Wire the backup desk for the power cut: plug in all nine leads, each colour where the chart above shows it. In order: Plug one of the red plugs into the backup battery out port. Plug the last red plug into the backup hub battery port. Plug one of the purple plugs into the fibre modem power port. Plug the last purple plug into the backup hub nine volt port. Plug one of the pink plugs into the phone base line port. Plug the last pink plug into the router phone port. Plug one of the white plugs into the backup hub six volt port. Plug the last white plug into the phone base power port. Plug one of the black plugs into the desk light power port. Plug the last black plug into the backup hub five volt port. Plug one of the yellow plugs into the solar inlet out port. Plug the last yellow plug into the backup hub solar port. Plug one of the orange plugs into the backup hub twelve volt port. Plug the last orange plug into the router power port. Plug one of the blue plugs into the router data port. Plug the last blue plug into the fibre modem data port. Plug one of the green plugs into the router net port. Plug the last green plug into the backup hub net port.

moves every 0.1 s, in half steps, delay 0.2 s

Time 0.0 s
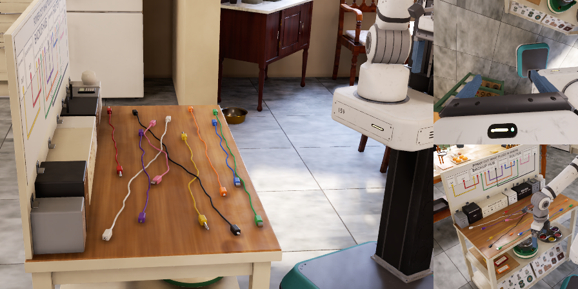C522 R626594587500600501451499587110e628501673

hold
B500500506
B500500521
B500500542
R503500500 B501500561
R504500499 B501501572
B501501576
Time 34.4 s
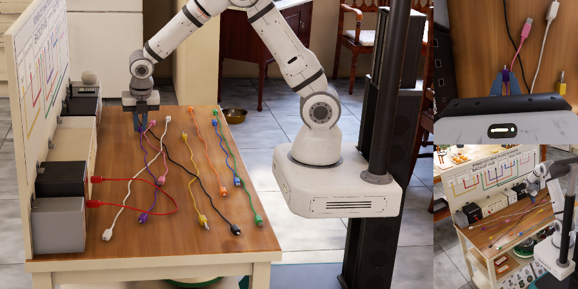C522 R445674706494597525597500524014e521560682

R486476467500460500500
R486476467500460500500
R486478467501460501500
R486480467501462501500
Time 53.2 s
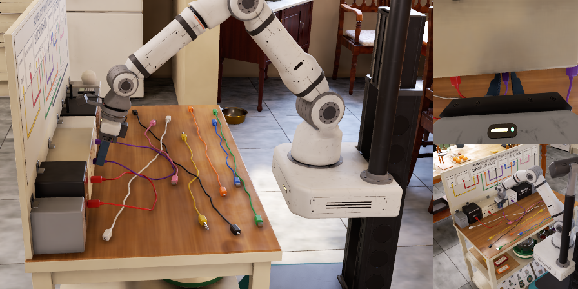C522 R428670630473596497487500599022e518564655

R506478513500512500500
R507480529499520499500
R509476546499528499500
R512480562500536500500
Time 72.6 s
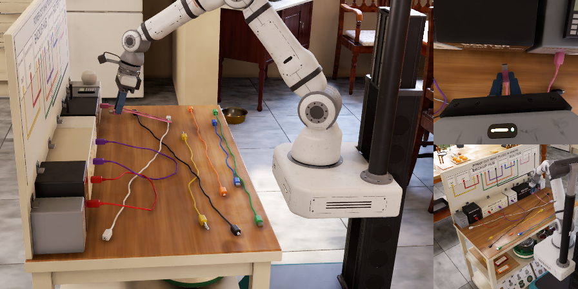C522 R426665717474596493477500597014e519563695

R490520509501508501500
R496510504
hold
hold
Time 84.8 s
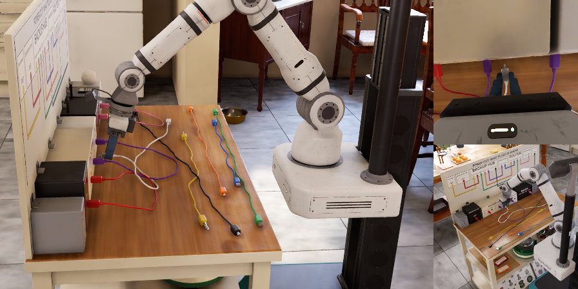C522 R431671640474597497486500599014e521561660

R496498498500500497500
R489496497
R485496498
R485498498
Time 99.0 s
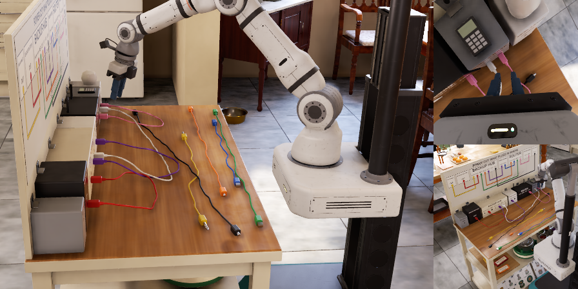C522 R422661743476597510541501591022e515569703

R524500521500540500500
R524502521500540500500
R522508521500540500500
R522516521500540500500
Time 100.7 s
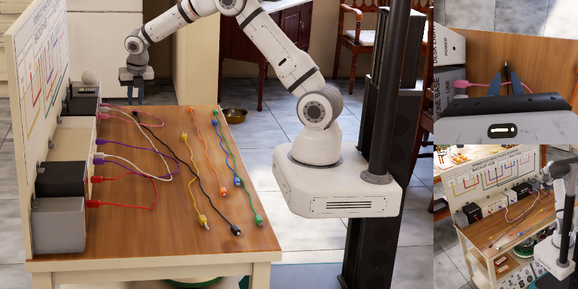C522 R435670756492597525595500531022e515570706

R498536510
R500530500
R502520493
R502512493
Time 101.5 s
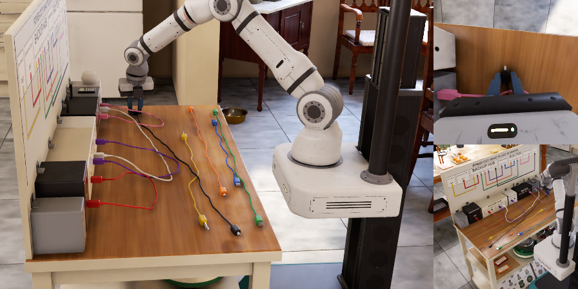C522 R435680758492597524595500531022e511575708

R500500500500500500478
hold
hold
R500500500
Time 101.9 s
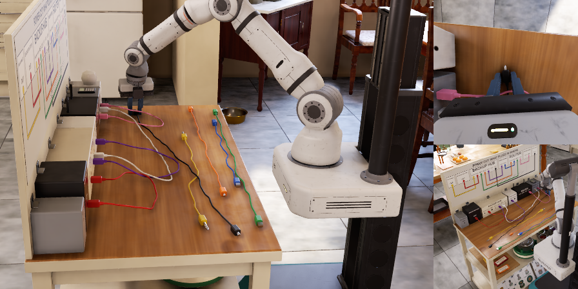C522 R435680757492597524595500531021e511575708

hold
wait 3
R500494500500498500500
R500486500500496500500
R497478503500490500500
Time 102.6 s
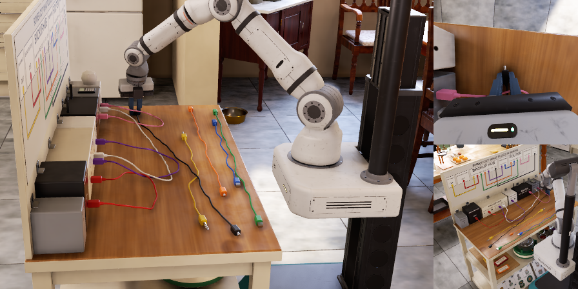C522 R435680757492597524595500531014e511575708

R493474504500482500500
R488476505500472500500
R486480505500464500500
R484482506500462500500
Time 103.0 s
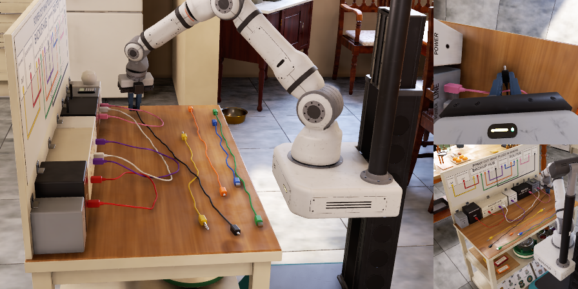C522 R434675758490597523591500540014e512574708

R484482506501462501500
R486482505501462501500
R487482506500462500500
R485484508500462500500
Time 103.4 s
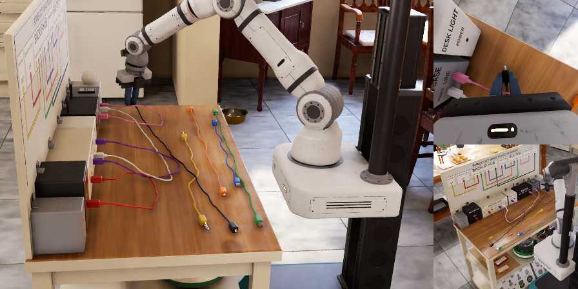C522 R431672759483597520577500564014e514573709

R483486508500462500500
R483490508500462500500
R481494509500462500500
R481498509501462501500
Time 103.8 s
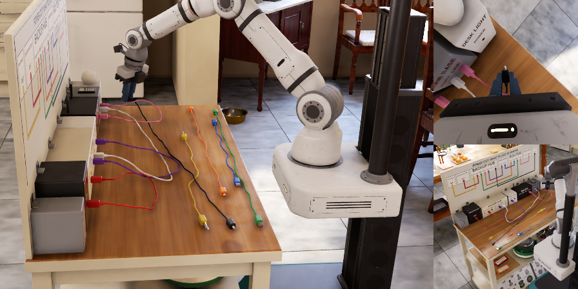C522 R427669760479597514556500583014e514573711

R478498509501462501500
R478496509500462500500
R480498510500462500500
R480498510500462500500
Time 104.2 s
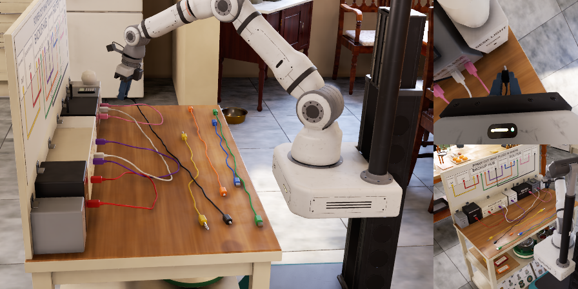C522 R423668762475596508531500595014e513576713

R480500510500462500500
R478506509500464500500
R477512507501466501500
R481514506501474501500
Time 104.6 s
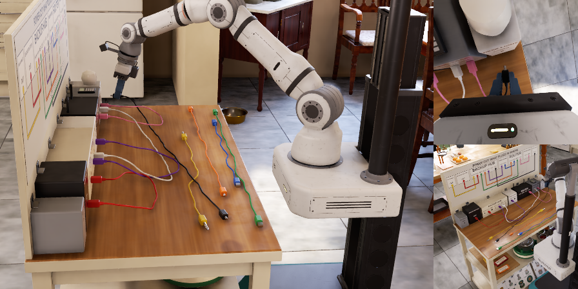C522 R419668764474597501503500600014e510582717

R486512505500484500500
R493508501500492500500
hold
hold
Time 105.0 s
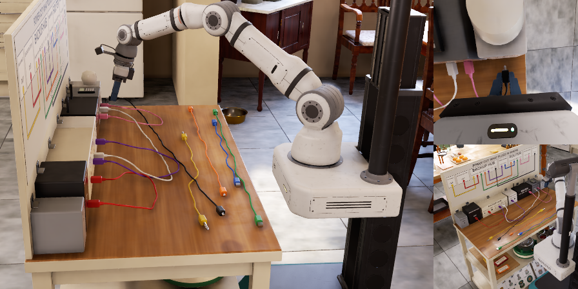C522 R415671766474596496487500599014e506588720

hold
R493498501
R486498499
R482500498499500499500
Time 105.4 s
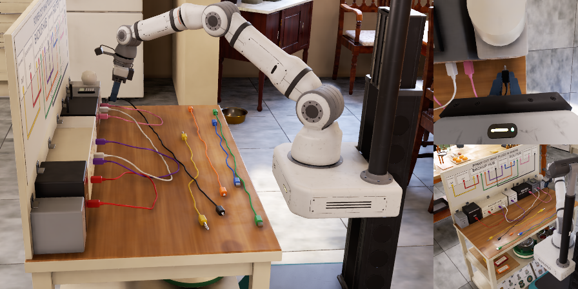C522 R415671766474596497486500599014e506589720

R480498496
R479498497
R479500497
R476500497
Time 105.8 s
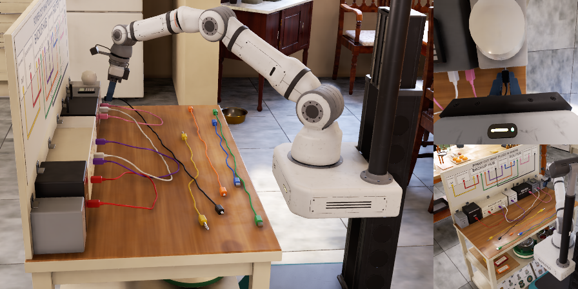C522 R411671765475597496486500599014e504593720

R476500497
R479500497
hold
R492500500
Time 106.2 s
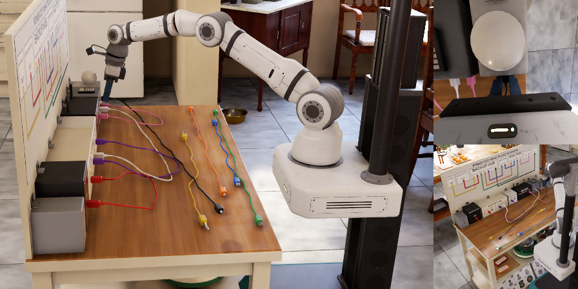C522 R409671765476597496486501599014e501597721

R497500500
R501500501
R504498502
hold
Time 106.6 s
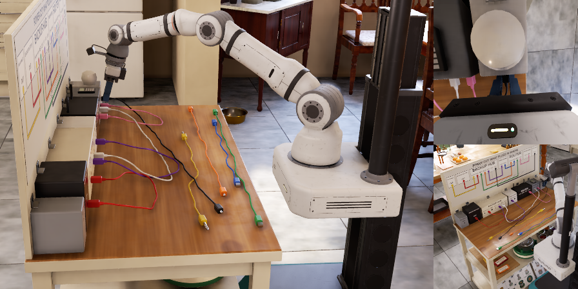C522 R409671765475597496486500599014e502596721

hold
R504498502500502500510
R504498502500502500508
R504498502500500500500
hold
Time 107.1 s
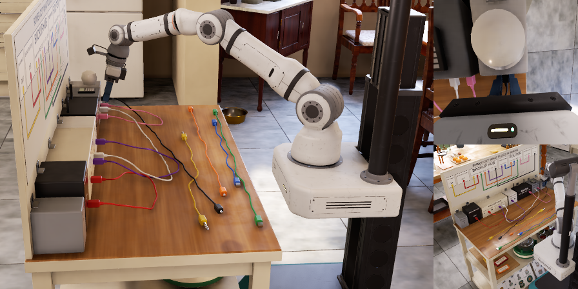C522 R409671765474596496487500599014e502595720

R501498499
R506486500
R508470500
R510468493500496500500
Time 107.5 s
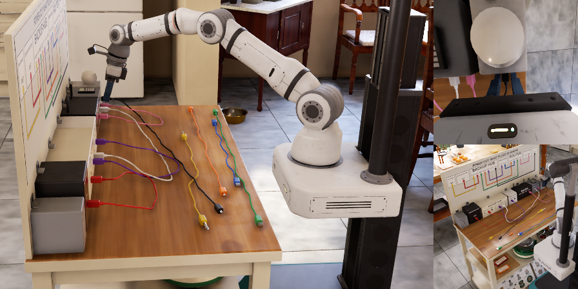C522 R409670765474596496487500599022e503594720

R512472481500492500500
R524474455500486500500
R539472430500478500500
R549478411500474500500
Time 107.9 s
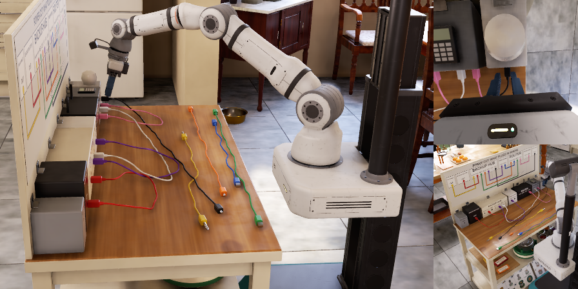C522 R411665763474596495484500599022e505590719

R553490404500472500500
R555496400499472499500
R555498400500472497500
R555500400500472497500
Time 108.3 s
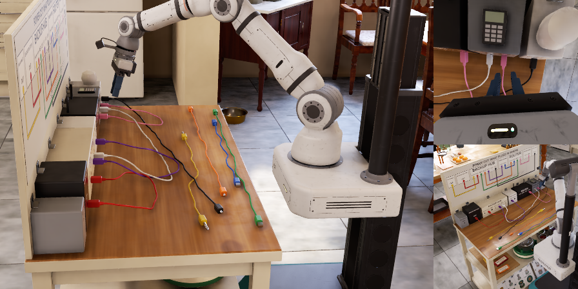C522 R420661746475596491467500594022e513574710

R555500400500472500500
R555498400500472500500
R555498400499472499500
R555500400499472499500
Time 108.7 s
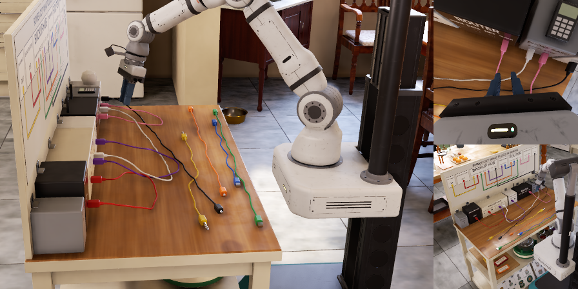C522 R432661725477596487448500586022e522562700

R553500401499472499500
R555498400499472499500
R554500398500472500500
R555500400500472500500
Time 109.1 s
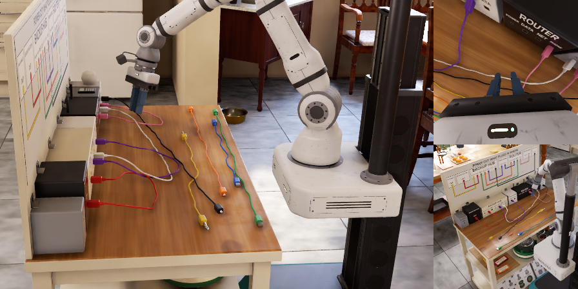C522 R443661703481597482432500573022e530555690

R555500400499472499500
R553498401499472499500
R553498401499472499500
R555498400500472500500
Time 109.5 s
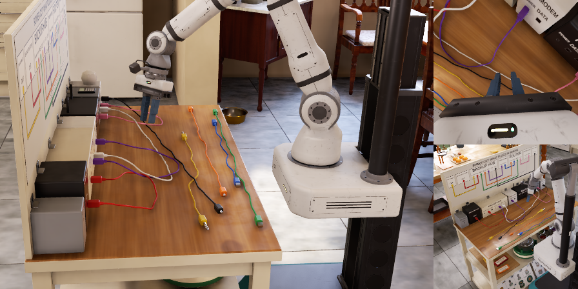C522 R455661682485597479418500558022e538550682

R555500400500472500500
R555500400499472499500
R553500401499472499500
R554500398499472499500
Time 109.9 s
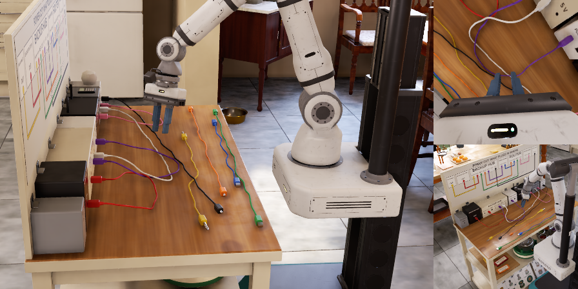C522 R466661661489597477408499540022e546546675

R554498398500472500500
R555500400499472499500
R553498401497472500500
R554498398497472500500
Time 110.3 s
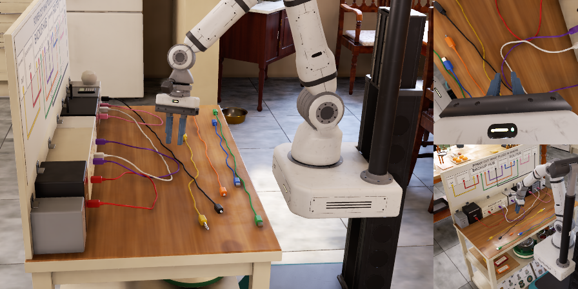C522 R478661639495597475402500520022e551545669

R554498398500472500500
R554500398500472500500
R552500399499472499500
R552504402499474499500
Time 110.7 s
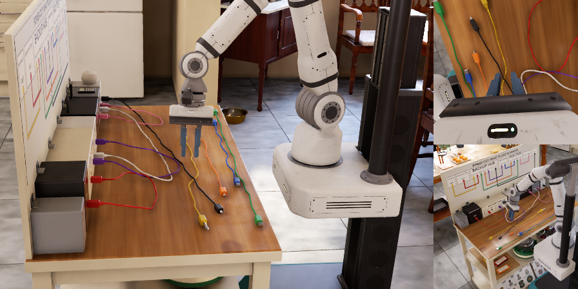C522 R489661618500597475400500500022e555545664

R549510405499474499500
R544526415497478500500
R538538428497482500500
R527538449499486499500
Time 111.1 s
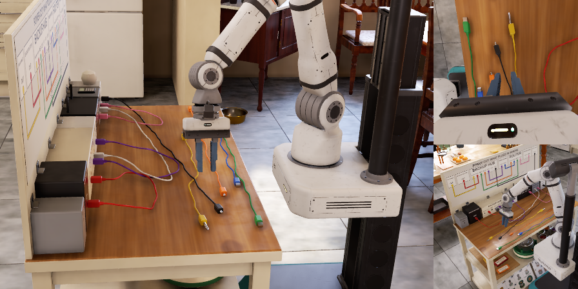C522 R500662598505597476402500480022e554546656

R516528467500490500500
R505516485
hold
R500500500
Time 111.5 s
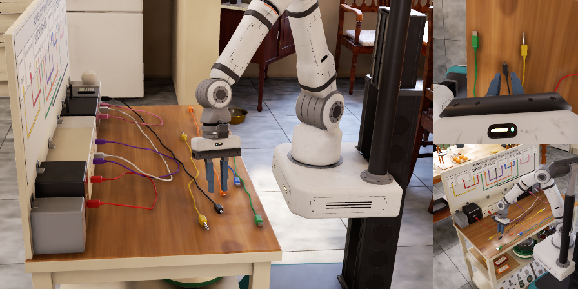C522 R507669586508597476405500470022e551549648

hold
R500502500
R500514500499498499500
R501528499499494499500
R500538497500492500500
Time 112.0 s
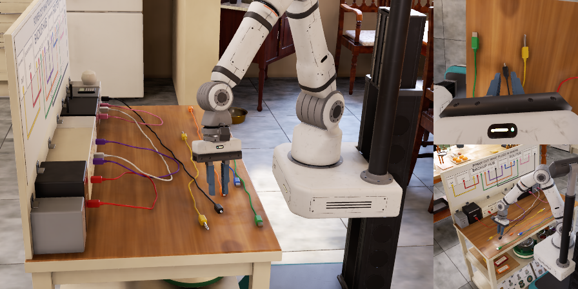C522 R507670586508597476405500469022e551549647

R502542496500494500500
R502532496
R501520499
R500508500
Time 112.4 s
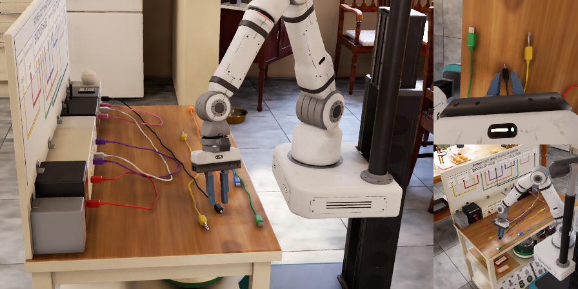C522 R507677585509597476406500465022e547552643

hold
R500500500
R500500500500500500478
hold
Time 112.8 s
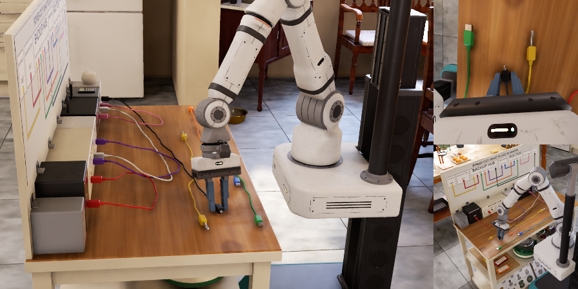C522 R507680585509597476406500465022e545553642

hold
hold
hold
hold
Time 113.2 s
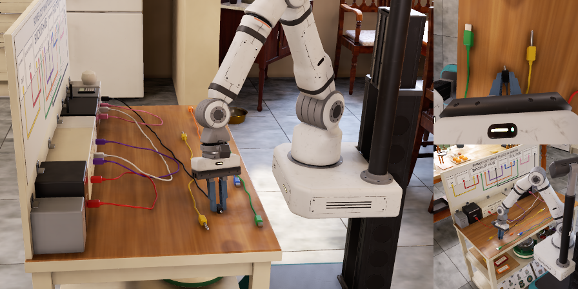C522 R507680585509597476406500465014e545553642

R499490501
R496480504500504500500
R485468513500512500500
R470460524500522500500
R459456535500532500500
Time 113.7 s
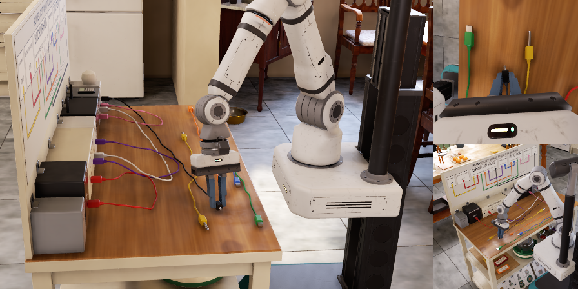C522 R506677586509597475406500467014e546552643

R453456540500538500500
R450462543500538500500
R445468544500540500500
R444480548500540500500
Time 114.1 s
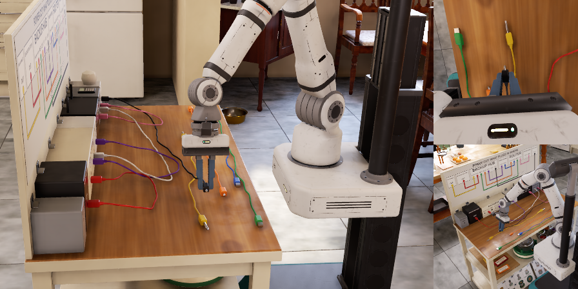C522 R498668593503596474400500490014e549549650

R442490549500540500500
R441496551501540501500
R438500551501540501500
R438500551500540500500
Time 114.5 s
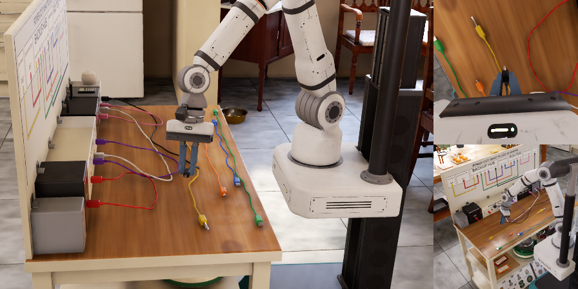C522 R486664603496596474402501519014e549548656

R438498551500540500500
R439498552501538501500
R441498551501540501500
R441500551500540500500
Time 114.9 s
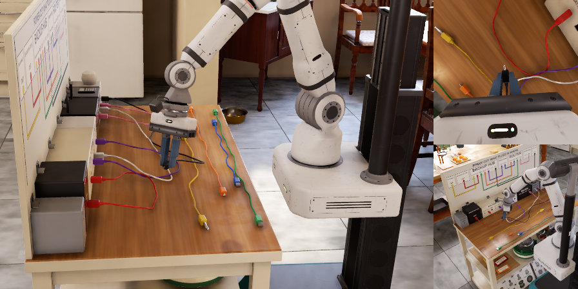C522 R472664614488596476412501547014e545548658

R439500552500540500500
R439498552501540501500
R439498552501540501500
R439498549499540501500
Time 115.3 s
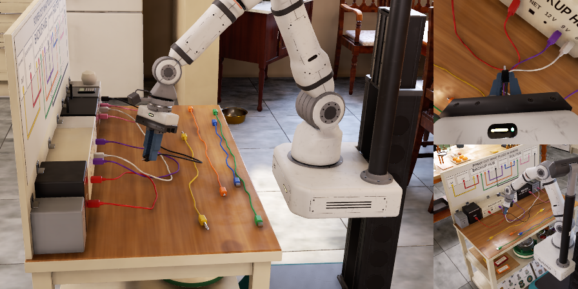C522 R460664625482596481429501571014e540550660

R439500549499540501500
R441498551501538501500
R441498551501538501500
R441502551500538500500
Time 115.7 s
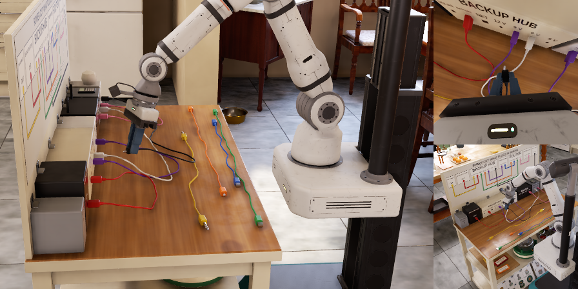C522 R447664636477596487453501588014e534552662

R444506548500536500500
R456518537501530501500
R466530528501522501500
R478530517500512500500
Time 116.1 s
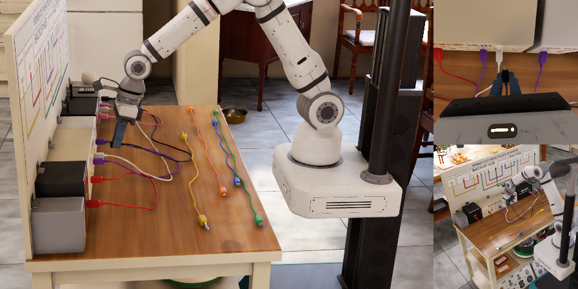C522 R435665646474596494478500597014e527556664

R488522511500506500500
R496510504
hold
R500500500
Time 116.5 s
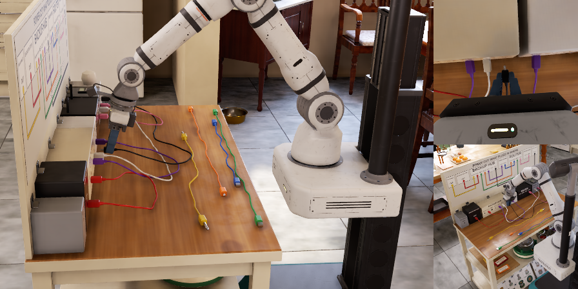C522 R431671649473596496486500599014e521560665

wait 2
R493498498500502500500
R486498496
R482500498
R482500498
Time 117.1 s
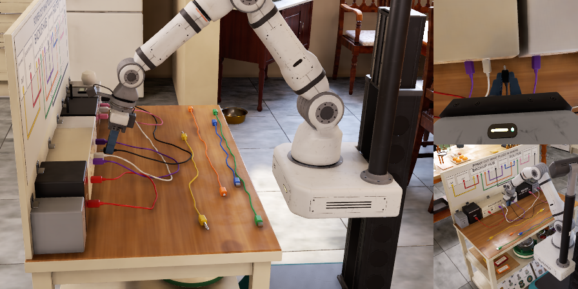C522 R430671649473596497487500599014e521560664

R479498497
R479500497
R478498496
R478498496
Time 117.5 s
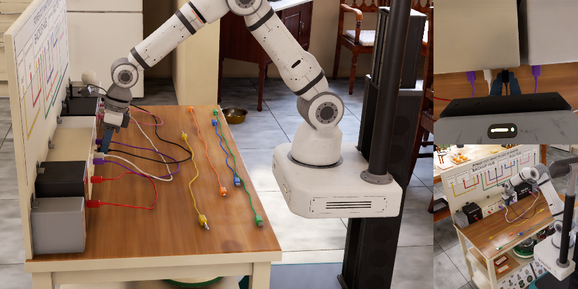C522 R426671649474596497487500599014e518562664

R479500497
hold
R493500498
R499500499
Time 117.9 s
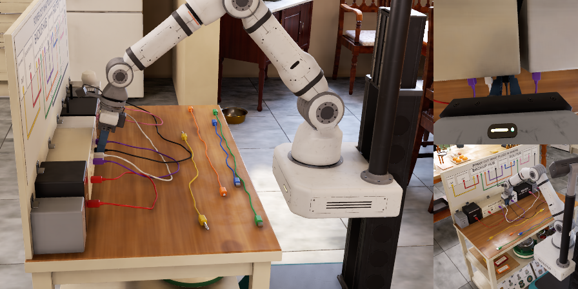C522 R424671648475597497487500599014e516564664

R503498500
R506498500499500501500
hold
R506498500
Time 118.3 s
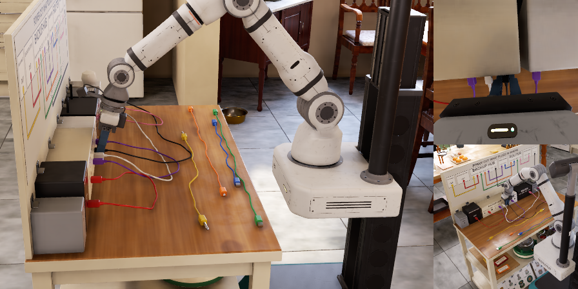C522 R424671648473596497487500599014e517563664

hold
hold
R506498500501500499510
R506498500501500499508
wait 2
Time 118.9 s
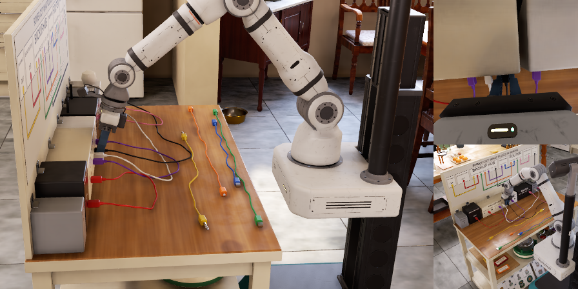C522 R424671648473596497487500599014e517563664

hold
hold
R503492500
R507478502
